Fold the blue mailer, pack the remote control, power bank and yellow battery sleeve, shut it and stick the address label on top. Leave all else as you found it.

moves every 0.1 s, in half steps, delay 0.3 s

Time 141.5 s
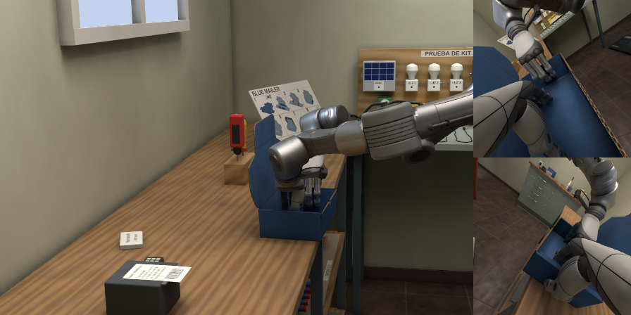C513 R550638712498600497473496404010t517540632i525566634m506567633r489566630e634610767 L534642679500600503489503401101t509506633i525387635m507390635r489387632e574566583

Rt502526488i498486495 Lm499501502
Rt502526488m500496499r500498500
Rt501526488 Lm499500502
Rt501527488
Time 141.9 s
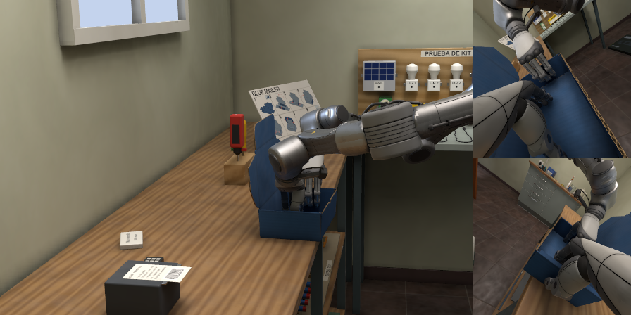C513 R550638712498600497473496404004t517543632i524563634m506564633r489564630e634610767 L534642679500600503489503401101t509506633i525387635m507390635r489387632e574566583

Rt501527487r500498500 Lm499500502
Rt501527487 Lm499499502
Rt501527487
R500502492502500498500t501527487r500497499
R500504492511500496500t501527487 Lm499498502
R498508489517500495500t501527487
R498512489522500494500t500527487
R500516492522498492500t500527487i498488495 Lm499498502
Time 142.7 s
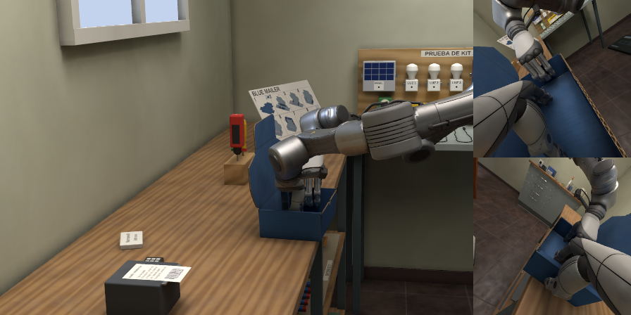C513 R550638712499600498472498404004t517542632i524562634m506563633r489563631e633610767 L534642679500600503489503401101t509505633i525387635m507389635r489387632e574566583

R500518492520498492500t500527487 Lm499497502
R499520494518500493500t500527487
R499520494515500495500t500528487
R499520496515500495500t503528487i499487495m500497499
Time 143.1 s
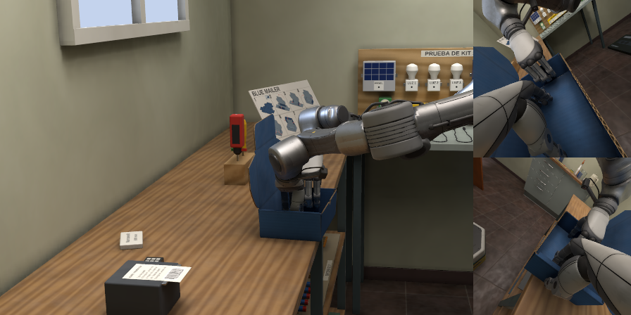C513 R550639712502599513473513405004t517542632i524562634m506563633r489562630e629606766 L534642679499600503488503401101t510505634i525387635m507388635r489387632e574566583

R499522496515500495500t503528487
R500522498513500494500t503528487 Lm499497501
R500522498509500496500t503529487i498488496
Rt503529487
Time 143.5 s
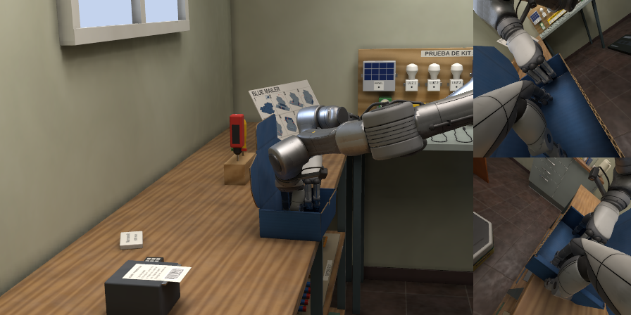C513 R550639711505597522474523406004t517541633i524561633m506562633r489561630e625604764 L534642678499600503488503401100t510504634i525387635m507388636r489387632e574566584

Rt503529486 Lm499497501
Rt503530486r500499500
Rt503530486 Lm499496501
Rt503530486
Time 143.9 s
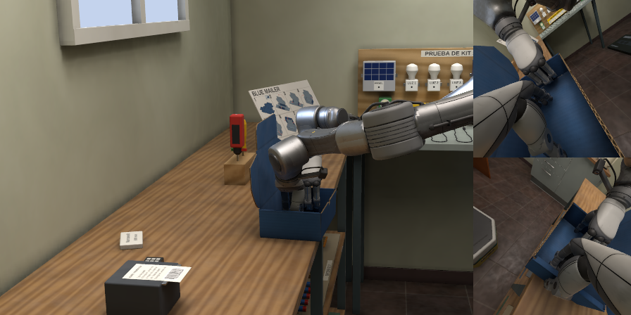C513 R550639711507596528474529408004t517540633i524560633m506561632r489560630e624602762 L534642678499600502488502401100t510504634i525387635m506388635r489387632e574566584

Rt503530486r500499500
Rt503530486
Rt503530486
R502518502498500500500t503530486r500498500
R501516504487500502500t503530486 L503530495
R503512507476500506500t503530486e531526510 L503526495
R503508507468498508500t503530486r499500500e538532514 L503520495m499496500
R502506509468498508500t503529487i498488495 L502516498
R494506521479498504500t503528487r500499499 L497516514
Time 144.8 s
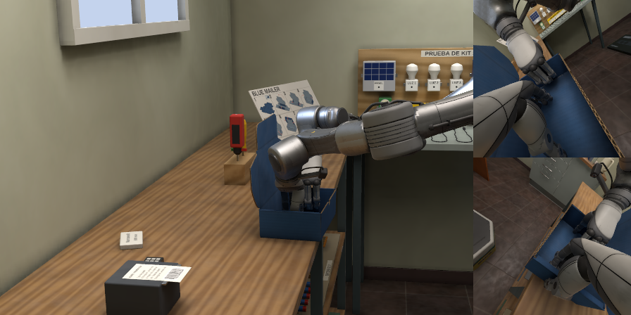C513 R550639711505597522473523406004t517540633i524560633m506561632r489560631e625603763 L534642678500600502488502401100t510504634i525387635m506387635r489387632e574566584

R482506537t503527488m500496498r500497499 L488516532494498499500
R471506555500496500500t502525488i498485493r501494498 L480514551494496499500m498495501e489504565
R466506569t502525488i498484493m500494497 L475514562494494499500e486504581
R465506575500496500500t502524489 L474514568494494499500
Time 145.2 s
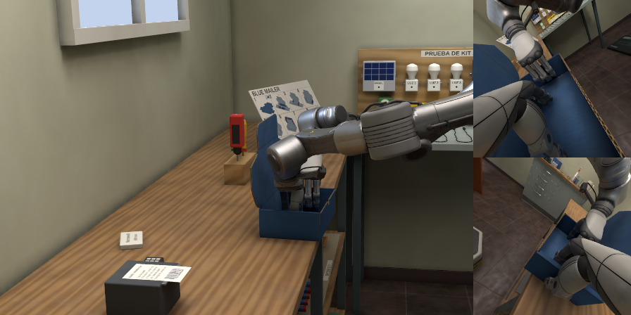C513 R550639712501600505474505404004t517543632i524563634m506563633r488563631e631608766 L534642679500600502488502401101t510505634i525387635m507388635r489387632e574566584

R465506575500496500500t502524489 L474514568494494499500
R465506573500496500500t502524489 L475514566m499499501
R466506571502496500500t502524489 L475514564494496501500m500501502
R469506565502496500500t502524489 L478514559494496501500m500502502
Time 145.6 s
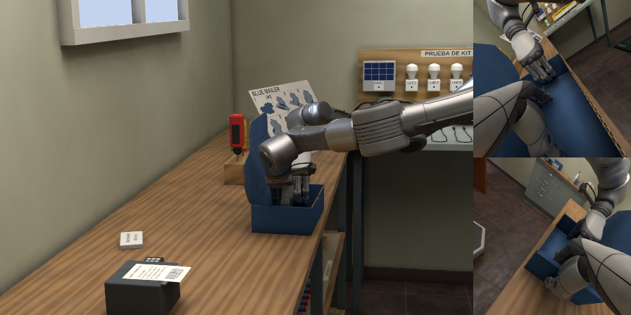C513 R543639726501600505477505403004t518543632i524563634m507563633r489563631e628603769 L528642692501600502492502400104t509507633i525387635m506384635r489387632e572567597

R473506556t502524489 L482514549494496499500m500502502
R483506535t502524489 L490514529m500502501
R495506517502500500500t502524489 Lm500503501
Rt502524489 L502514500
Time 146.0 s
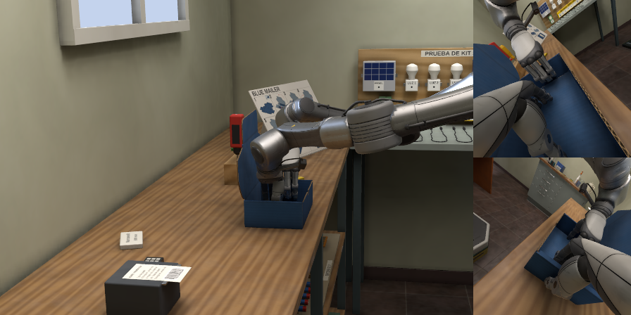C513 R536639738501600505480505402004t517543632i524563634m507563633r489563631e624596770 L522642704501600502495502400104t509506633i525387635m506384635r489387632e572569612

Rt502524489 Lm500503502
Rt502524489 Lm500504502
Rt502524489
Rt501523489
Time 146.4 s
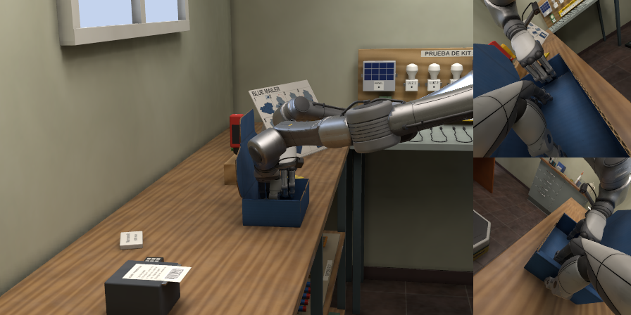C513 R535639741500600505481505402004t518543632i524563634m507564633r489563632e622594770 L521642707501600502496503400104t509507633i525387635m506385635r489387632e572569617

Rt501523490 Lm500504501
Rt501523490
Rt501523490 Lm500505501
Rt501523490
Rt501523490 L505514497494500499500m499506502
Rt501523490
Rt501523490m499493497
Rt501523490
Rt501523490 Lm500507502
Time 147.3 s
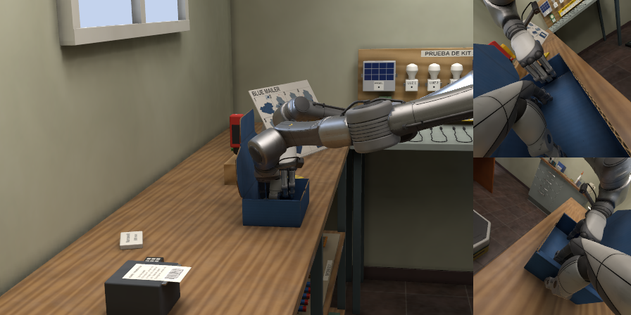C513 R535639741500600505481505402004t517543632i524563634m507564633r489563632e622594770 L521642707500600502496502400104t509507633i525387635m506386635r489387632e572569618

Rt501523490
Rt501523490 Lm500507503
Rt501523490r500493497 Lm500508503
R500500500500500500500t501523490
Rt501523490
Rt501523490 Lm500508502
Rt501523490
R500500500500500500500t501525489i498483493m500492496
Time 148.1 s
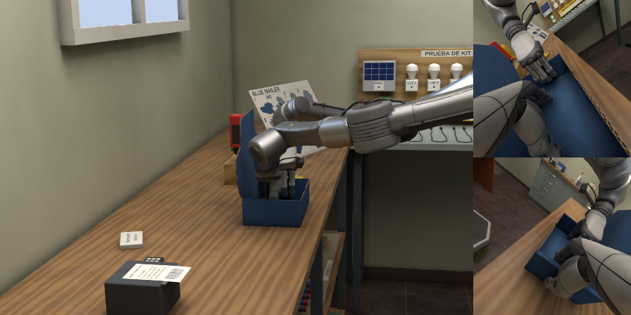C513 R535639741500600505481505402004t517543633i524563634m506563633r489563631e622594770 L521642707500600503496503400104t509507633i525387635m506386635r489387632e572569617

Rt501525489 Lm500508502
Rt501525489
Rt501525489m500492497
Rt501525489
Rt501525489
Rt501525489 Lm499508501
Rt501525489
Rt501525489
Rt500513495i498491497m499496498r500497499 L503512495
Rt500499500i500499500m500499500r500499500 L503508495
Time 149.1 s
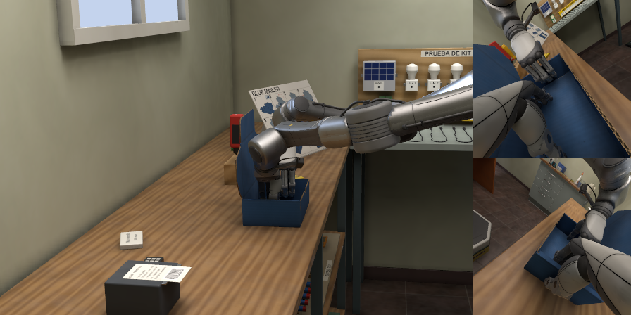C513 R535639741501600505482505402004t517543633i525562634m507563634r489562631e622593770 L521642707500600503496503400104t509507633i525387635m507387635r489387632e572569617

Ri500501500m500501500r500501500 L503504496m500509502
L503500496
Rt500500499i500501500m500501500r500501500 L503498495
R502498498t500499500m500501500r500501500 L503500495t500503500m500508502
R502480498498502500500t499495500i500505500m500505500r500505500 L508486491t499504500
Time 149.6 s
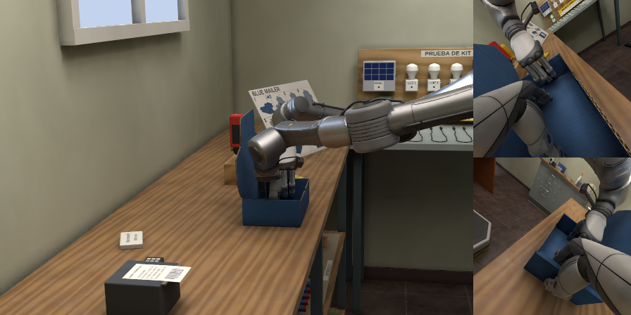C513 R535639741501600505482505402007t517541633i525564634m507564634r489564632e622593770 L521642707501600502496502400103t509507633i525387635m506387635r489387632e572569617

R502450502496500501500t498488501i500511500m500511500r500509499 L519458487498498500500
R500422500491500502500t498487501i500513500m500511501r500510500 L519428485504498501500m500501500
R501412494489500504500i500507501m500506501r500508500 L514408489510502500500m500494499e489458463
R495430483489508502500i500501501 L505414487513504498500m500493498
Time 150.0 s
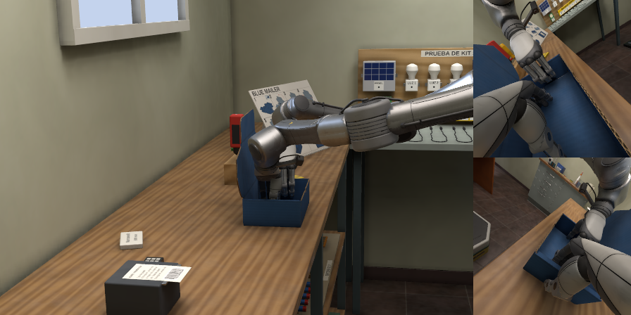C513 R535637741501600504481504402013t517538633i525567634m507568634r489567631e622593770 L522641707501600501496501400103t509510633i525387635m506394637r489387632e572568617

R481460472487520504500t500498500 L498432479511504498500
R476488469487524502500r499500500 L495464473
R482508476491518502500 L496494477502502498500m500499500
R493518486496510501500 L499518484
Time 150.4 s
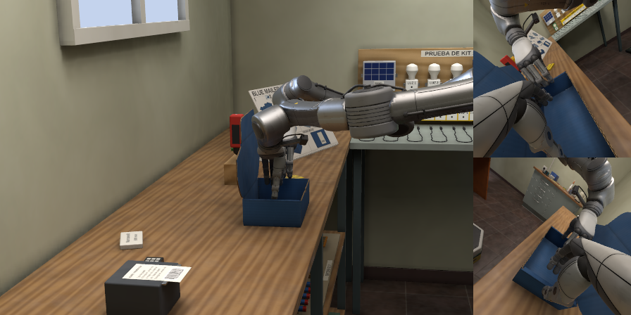C513 R534623740499600498479498402033t515527634i525577635m507576635r489576631e621589773 L524626705500600506495506400104t509510633i525387635m506390636r489387632e570560607

R499524496 L504528493
R502526500 L502530498
R504528501t500499501 L502536498
R502532500 L500540498
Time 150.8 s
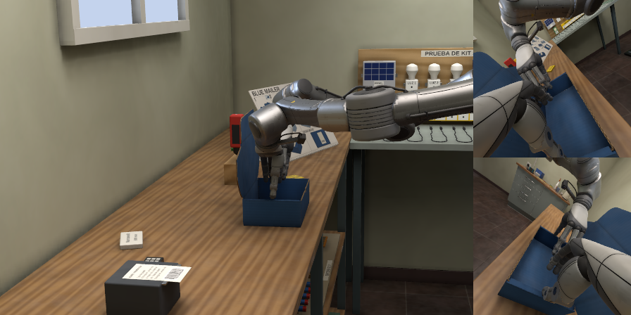C513 R530624735497600492467491406033t515526634i525576636m507576635r488576631e622592771 L523624700502600509494509401104t509510633i525387635m506387635r489387632e570560602

Rt499496502
R500530498 L499536494t501495502
Rt499493502
Rt498491502 Lt501493502
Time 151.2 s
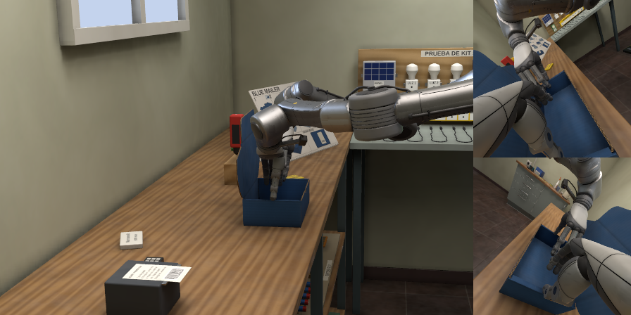C513 R530624736496600493467492406030t515530633i525576636m507576635r488576631e621592770 L523625701500600507493507400104t508514632i525387635m506387635r489387632e570561605

Rt498490503 Lt501492502
Rt498489503 Lt501492503
Rt498488503 Lt501492503
Rt498488502 Lt501491503
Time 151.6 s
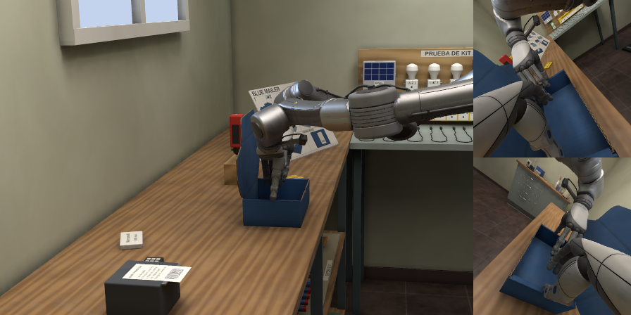C513 R530624736496600493467492406029t515531633i525576636m507576635r488576631e621592770 L523626701499600504494504400104t508514632i525387635m506387635r489387632e570561606

R500516498t498487502 L500520492
R500496500 L500500492t501491503
R506468509494504501500t497484501i500503500m500503501r500503500 L502476492513498496500t501492502e499498473
R517440526491514504500t497481500i500507500m500507501r500507500 L504454491513496496500t501493502i500501501e501482465
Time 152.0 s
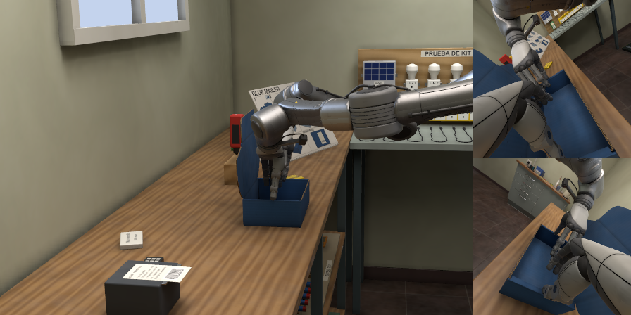C513 R530624735496600493467493406031t515529634i525576636m507576635r488576631e621592770 L523625701499600504494504400104t508512632i525387635m506387635r489387632e570561606

R527436550491518504500t499493498i500510500m500510500r500510500 L507434475513490498500t501495500i500505501m500504500r500504500
R528458577493518505500i500511500m500511500r500511500 L508430449510484500500t501496499i500508501m500507500r500508500
R519478598495518503500t500498499i500511500m500511500r500511500 L497440422508478502500t501494499i500509500m500510500r500510500
R514490607498518502500t499494500i500511500m500511500r500511500 L486460406506478501500t501493499m500511500r500510500e518476410
